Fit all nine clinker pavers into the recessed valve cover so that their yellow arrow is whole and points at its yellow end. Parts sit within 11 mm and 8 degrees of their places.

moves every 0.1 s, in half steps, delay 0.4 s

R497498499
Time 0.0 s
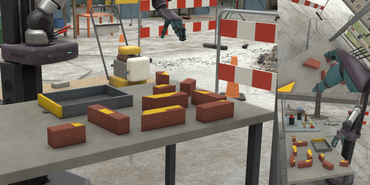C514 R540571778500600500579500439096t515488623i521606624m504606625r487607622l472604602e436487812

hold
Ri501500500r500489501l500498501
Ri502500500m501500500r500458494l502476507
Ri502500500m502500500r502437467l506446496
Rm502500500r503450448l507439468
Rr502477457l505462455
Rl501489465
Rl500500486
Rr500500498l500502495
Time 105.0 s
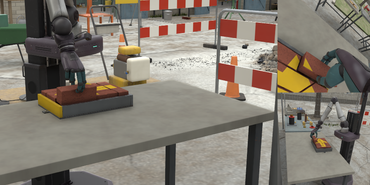C514 R441607682492599514553516417042t515518625i523575626m506575625r490542556l478542551e404474732

R497514503t502527493i499485497m499486496r500501500e516508487
R499508503t500509499i500495499m500495499r500501500e512504491
R499504503t500499500i500501500m500501500r500499500
R502498499t500497500i500503500m500503500r500499500
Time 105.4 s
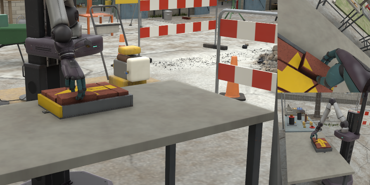C514 R441614682492599514553516417042t515518625i523575626m506575625r490542556l478542551e407477726

R502494499t500496500i500505500m500505500
Rt500494500i500506500m500506500r500498503l501498502
R502496499i500502500m500502500r500499506l500499503
Rt500498499l500498505
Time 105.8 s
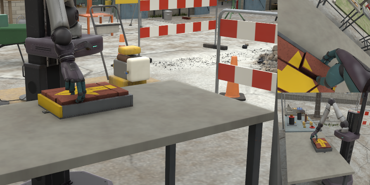C514 R441616682492599514553516417045t515516625i524576626m506576626r490542556l478542551e410478724

Rt500501500r500500503
R499500503t500502500r500500502
Rt500503500r500500502l501500502
Rt500502500r500500502
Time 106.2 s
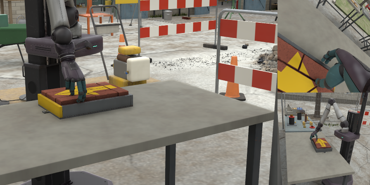C514 R441615682492599514553516417056t515511625i524581626m506581626r490540561l478541554e410478724

R499498503r500500502l501500502
R499492503r500500502
R499484503l500500501
R499472503l500500501
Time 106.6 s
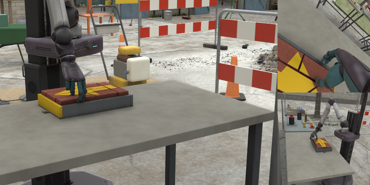C514 R441615682492599514553516417053t515513624i524580626m506581626r490541564l478539557e410478724

R498462501498498501500t500494500i500506500m500506500
R492450501497496499500t500486500i500514500m500514500
R480440504497492499500
R464436507497486497500
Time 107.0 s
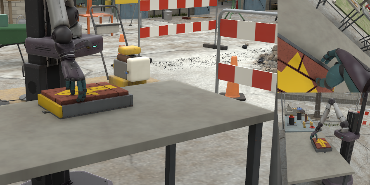C514 R441614682491599514553516417052t515513625i524580626m506581626r490541566l479539559e409478725

R452432508497480497500e363502573
R442432510496476495500e357512579
R439434509496474495500e367518584
R442442510496476495500e389520578
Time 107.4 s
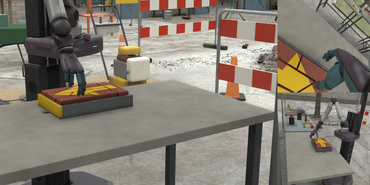C514 R440606682491599512556515418078t515501625i524593626m506593626r490541566l479539559e403474731

R446452510496478495500e428510569
R450460509496478495500e478490558
R452464508496478495500e524468546
R455464507496478495500e549460539
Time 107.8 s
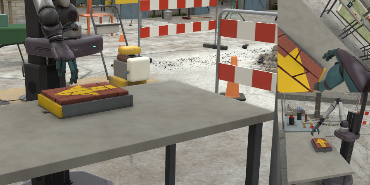C514 R431595683492599509566512426080t515499625i524594626m506594626r490541566l479539559e382475743

R455462505496480495500e554460533
R439466509495472493500e542472525
R410472511492462490500e521484515
R398482514492456490500e503498503
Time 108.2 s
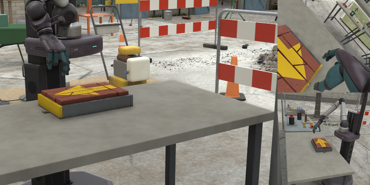C514 R422589685493600506575509435080t515499625i524594626m506594626r490541566l479539559e375474753

R410490511494462490500e495504491
R439496509497472493500e493506488
hold
R488500502
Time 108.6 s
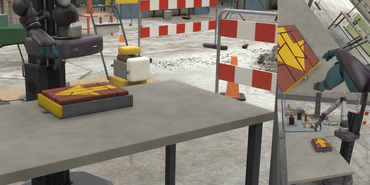C514 R411584686497600502585504448080t515499625i524594626m506594626r490541566l479539559e382469758

hold
hold
hold
hold
